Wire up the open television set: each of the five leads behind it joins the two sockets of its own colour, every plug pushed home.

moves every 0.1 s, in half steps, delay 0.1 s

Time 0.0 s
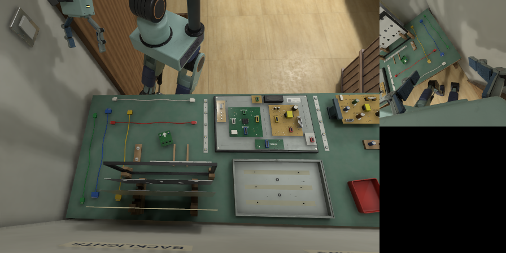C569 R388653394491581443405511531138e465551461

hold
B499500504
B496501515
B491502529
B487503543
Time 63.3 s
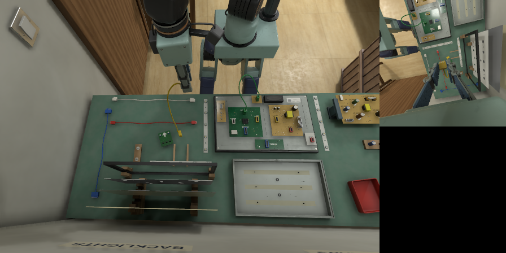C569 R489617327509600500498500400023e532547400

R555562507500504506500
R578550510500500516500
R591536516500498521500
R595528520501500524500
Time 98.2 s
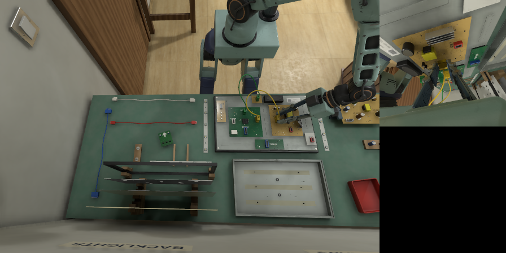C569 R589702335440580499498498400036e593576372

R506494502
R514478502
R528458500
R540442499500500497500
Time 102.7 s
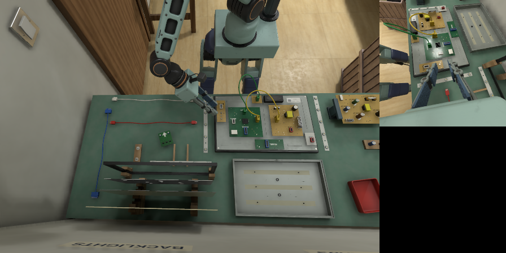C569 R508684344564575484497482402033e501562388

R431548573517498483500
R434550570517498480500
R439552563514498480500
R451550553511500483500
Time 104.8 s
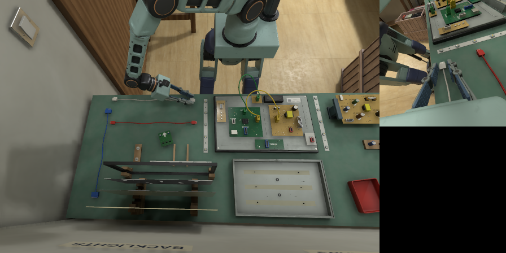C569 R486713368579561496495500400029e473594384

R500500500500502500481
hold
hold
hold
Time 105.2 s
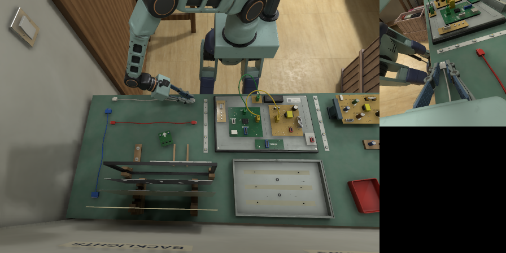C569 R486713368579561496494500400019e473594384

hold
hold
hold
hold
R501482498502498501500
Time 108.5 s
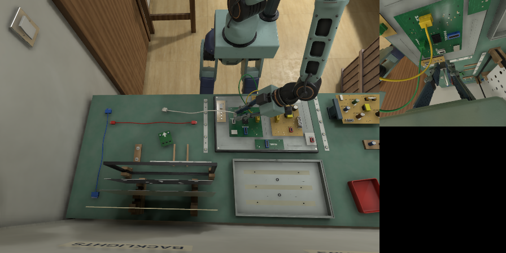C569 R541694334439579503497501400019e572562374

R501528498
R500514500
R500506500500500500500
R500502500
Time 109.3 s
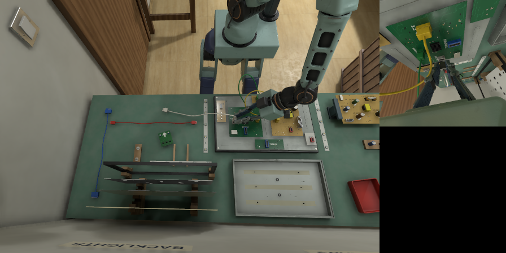C569 R542698333438579501498500400019e574565371

R500508503490500499500
R500514503481500497500
R500512503
R499510502496500499500
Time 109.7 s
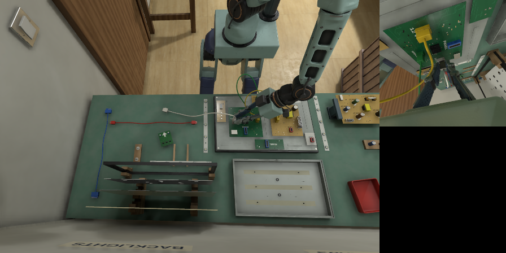C569 R542700334439579494498492400019e577565373

R496508499
R494504500
R495504503
R498506506504500501500
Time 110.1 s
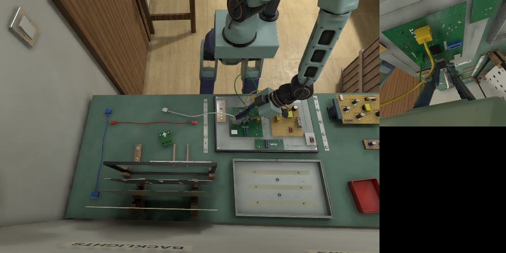C569 R542701334440579494498491400019e577565373

R497510503510500501500
R497512497513502500500
R497512497510502498500
hold
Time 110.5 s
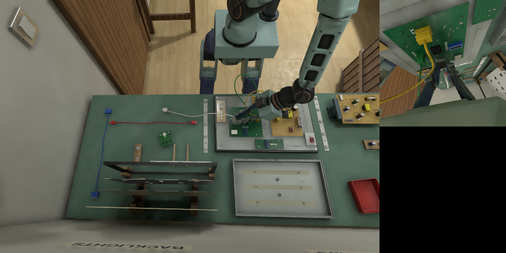C569 R542701334439579500497498400019e576566370

R497512500
hold
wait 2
R496516499
R494522500
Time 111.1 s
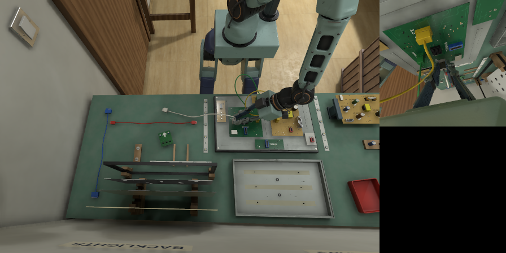C569 R542701334439579500497498400019e576567370

R494524500
R493526499
hold
R493522499500500497500
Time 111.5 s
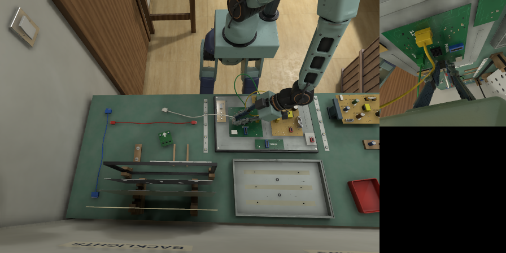C569 R542702334438579500498498400019e577568369

hold
hold
R496510499
R497500500
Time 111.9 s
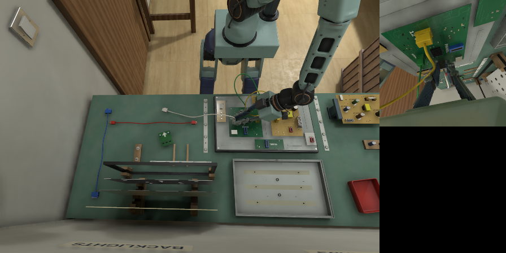C569 R542702334438578499498497400019e577568369

R498496499
hold
hold
hold
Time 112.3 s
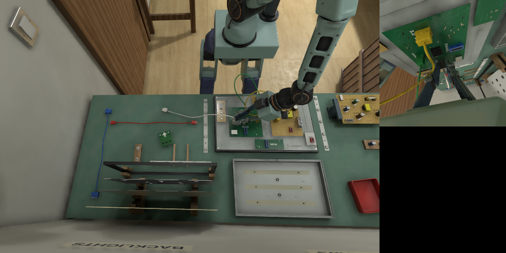C569 R542702334440580500497497400019e576567370

R500496500500500500513
hold
hold
hold
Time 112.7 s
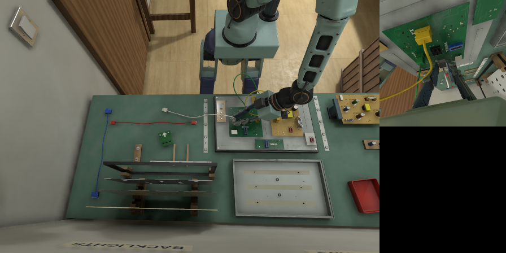C569 R541702334440580499497497400032e576566370

hold
hold
R503492500
R510478501502498501500
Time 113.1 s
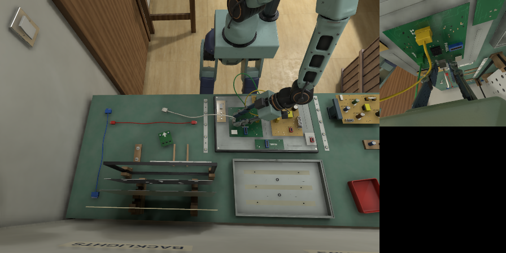C569 R542701334440580500497498400032e576566370

R505468504504494501500
R482464509510490498500
R450468516517486496500
R422472521522480495500
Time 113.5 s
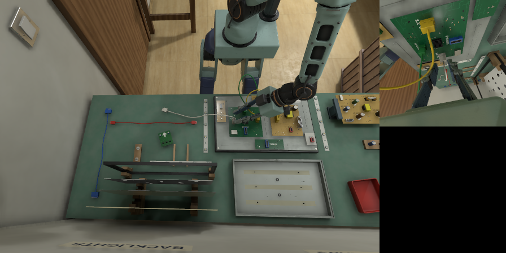C569 R538694335440580501505505400032e570560375

R407476524525474495503
R404478524525474495503
R405478522525474495503
R404476524525474495500
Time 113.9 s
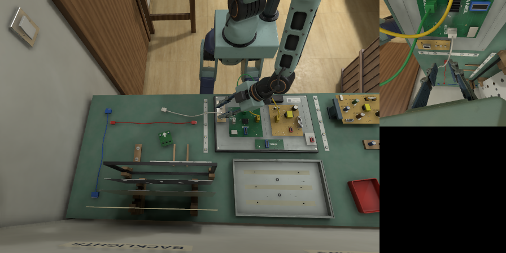C569 R517689340443582505524523406035e557555379

R408476522525474495500
R411476522527472496500
R415478520527472496500
R415478520527472496500
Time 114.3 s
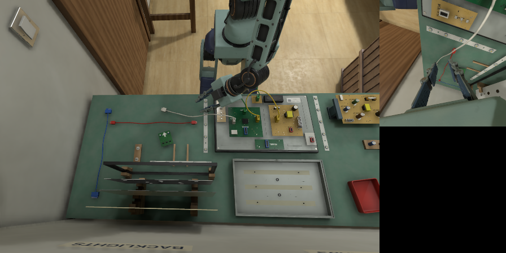C569 R497684345445583510543539418035e547552384

R416478519527474496500
R421478517525474495500
R423480517525472495500
R426480516527472496500
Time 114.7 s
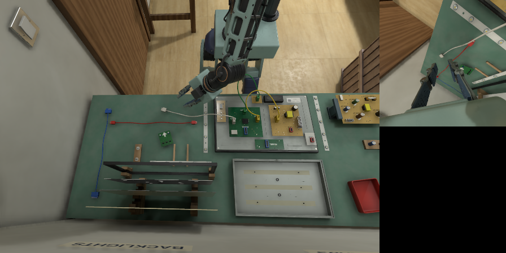C569 R480679350445582515559551437035e540551386

R429480516527472496500
R433484514527474496500
R436484514527474496500
R440486512527472496500
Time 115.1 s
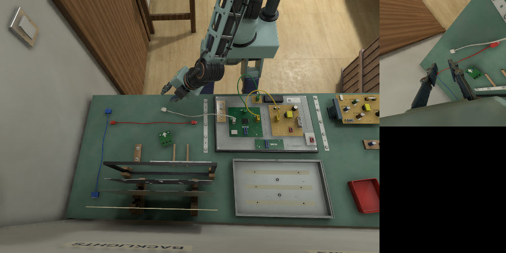C569 R465675353445580521571559462035e534551385

R446488512525472495500
R448490512525472495500
R450492510527472496500
R455494510527474496500
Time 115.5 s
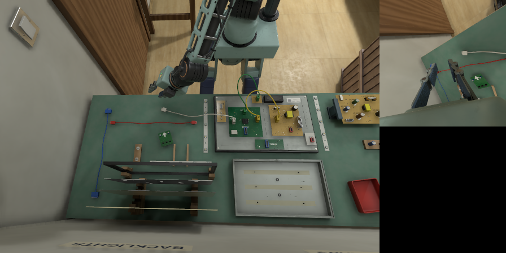C569 R453673356443578525579561490035e530553384

R461496506525474495500
R465498507525472495500
R469500505527472496500
R475504505527472496500
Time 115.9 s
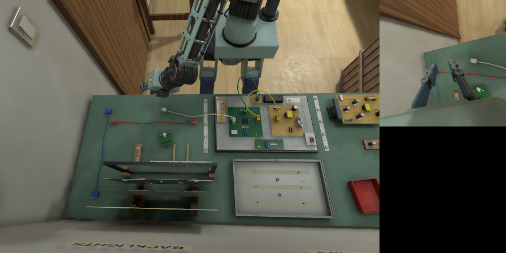C569 R445672357440575529580557518035e526555381

R480508502525474495500
R486510501525474495500
R492514501527474496500e487512484
R497516500525474495500
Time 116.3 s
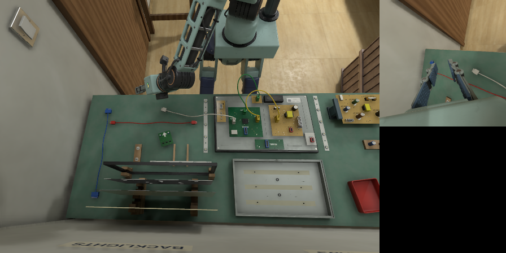C569 R442674357437571531576548544035e524558378

R501520498525474495500
R508524496525474495500
R515528494527472496500
R518532494525472495500
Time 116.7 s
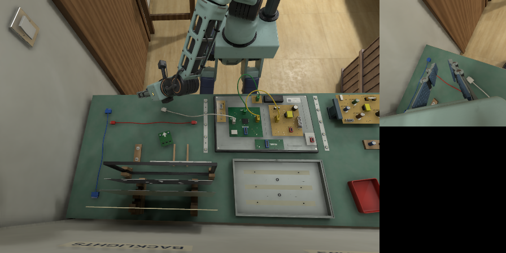C569 R443680357433567532566535566035e523561373

R525534492525474495500
R532538493525474495500
R540544489526474493500
R544550488528474495500
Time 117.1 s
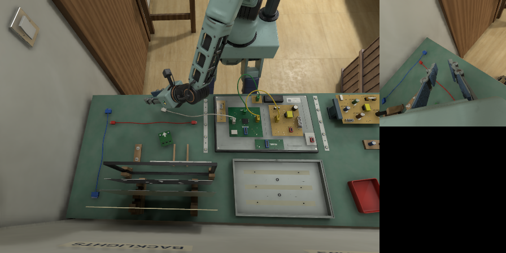C569 R450688355429563531552517583035e525566365

R547554487525476495500
R546556489522478495500
R536548491515482497500
R521534494507490498500
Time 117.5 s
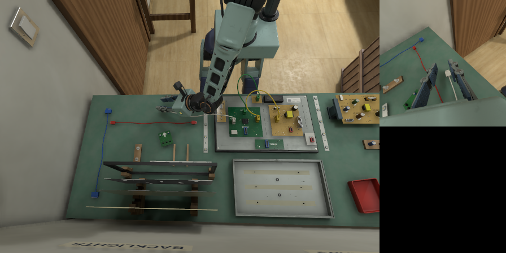C569 R459700352426560530538502592035e528575355

R507520498504496498500
hold
R500502500
hold
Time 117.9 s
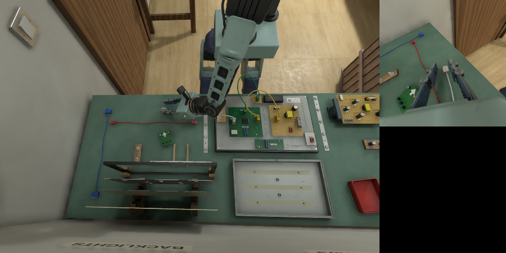C569 R460702352425560529536500593035e528577353

hold
R502502501
R502504501
R501504498
hold
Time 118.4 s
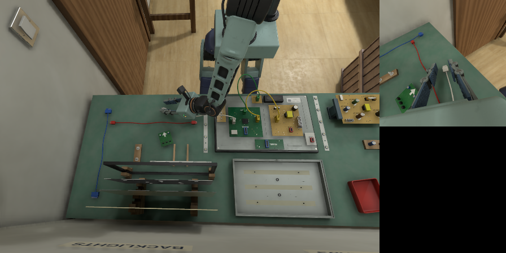C569 R461703352426560529536500593035e528577353

R500500500
hold
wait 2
R496516505500498500494
R491534508500498503500
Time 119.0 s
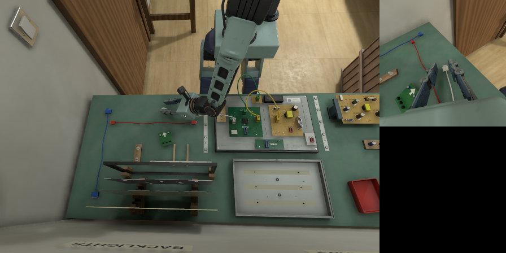C569 R460703352425560529536500593035e528578352

R491540508500498503500
R495536506500496503500
R497526503
R499516502
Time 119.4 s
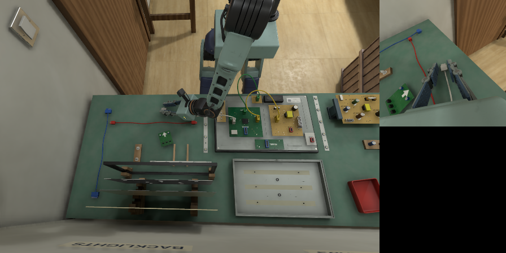C569 R459711353424558528534500594029e528586347

hold
hold
hold
R500502500501500498481
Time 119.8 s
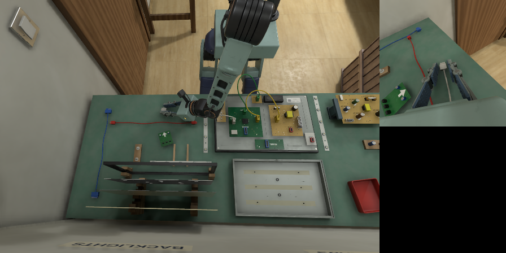C569 R459712353424558527534500594029e528586347

hold
hold
hold
hold
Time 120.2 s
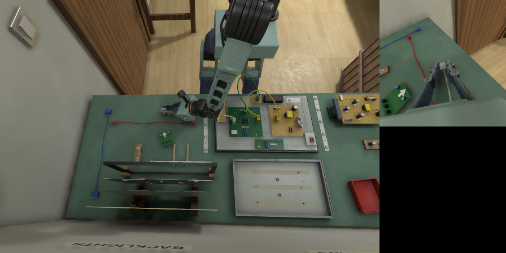C569 R459712353424559528534500594019e528586347

hold
hold
hold
R501482498500500497500
R500458494500500494500
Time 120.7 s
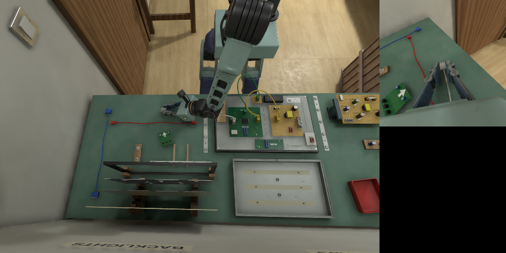C569 R459711353424559527534500594019e528585348

R496434483496498489500
R496422473497498482500
R500412466495496475500
R504406461493496471500
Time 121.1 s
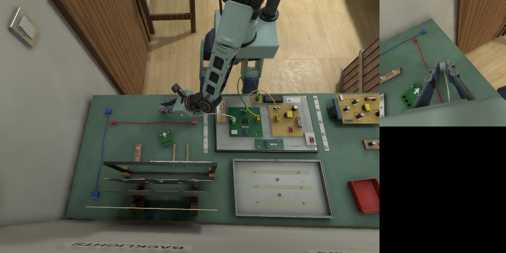C569 R458695348432569525532498595019e526567363

R511406462493494468500
R517412464494494466500
R523422467494494466500
R529430469494494464500
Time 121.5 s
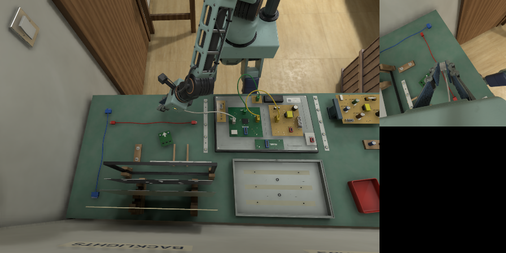C569 R462675341450585518527495596019e524554384

R536442476494494464500
R542450481494494464500
R548462486494494464500
R553472490492494462500
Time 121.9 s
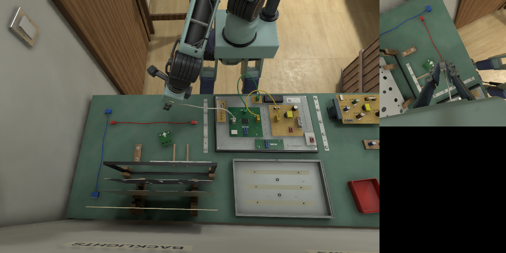C569 R471664337473596513521493597019e524550394

R558482494492494462500
R559492498494494464500
R563504503494496464500
R563512509494496464500
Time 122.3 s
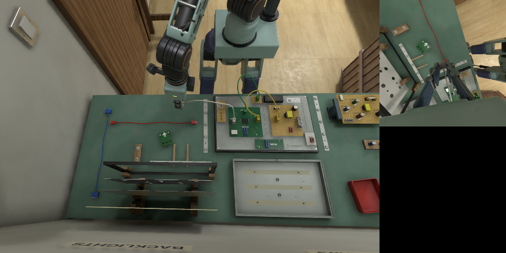C569 R484662336499600507515493599019e522549398

R567522514494494464500
R568530518494494464500
R570540522494494464500
R567548525494496464500
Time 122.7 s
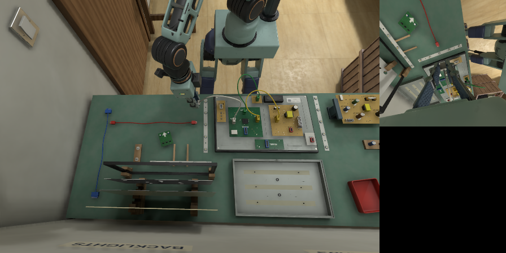C569 R498668340526597503509495599019e518550399

R565558531493496465500
R565564534493494465500
R561570536494494466500
R556574536495496469500e421542488
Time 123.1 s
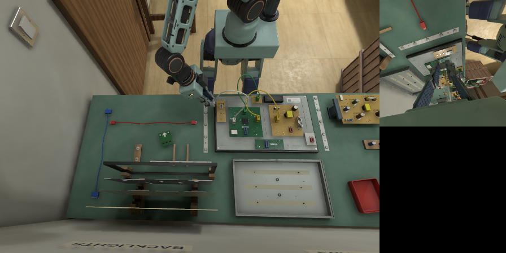C569 R512682347550587500504498600019e507555397

R544570532495498475500
R530562523496498483500
R517546511
R505528504
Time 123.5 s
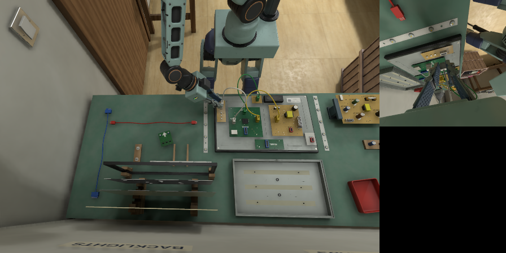C569 R520696352561579499502500600019e493564394

R500512503500500500500
R500506500
hold
hold
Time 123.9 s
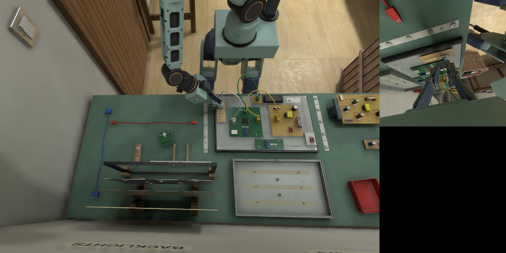C569 R520698352562579499502500600019e492566393

R500500500
hold
hold
hold
R498506506497500500500
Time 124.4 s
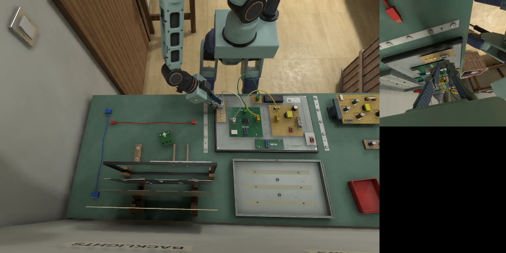C569 R520698352561579499502500600019e492566393

R494514510494500500500
R494516510494500500500
R496514507494500500500
R500512503
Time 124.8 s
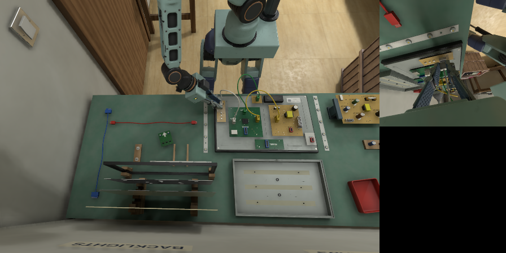C569 R519701354561579496502504600019e489567395

R500510500499500502500
R504508498
R507504501
R505506504
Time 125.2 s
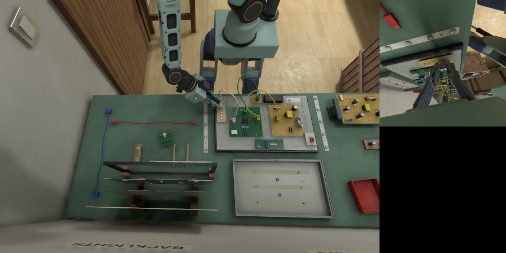C569 R519702354561579495502505600019e489568395

R502506507503500500500
R500508503508500499500
R501512498513500500500
R503512497
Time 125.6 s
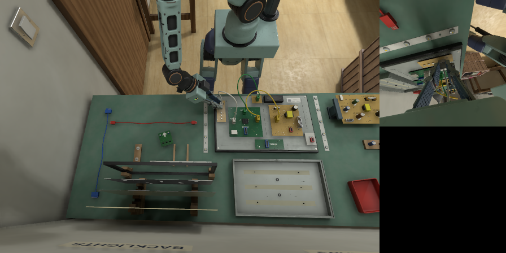C569 R519702354562579499502500600019e489569392

R501512498
R501510498500500503500
hold
hold
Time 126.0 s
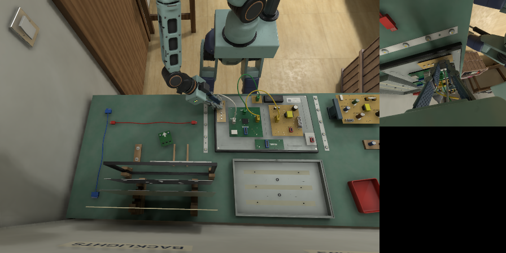C569 R519703354562579500502499600019e489569392

R503514500
R503520500
R504524498
R504524498
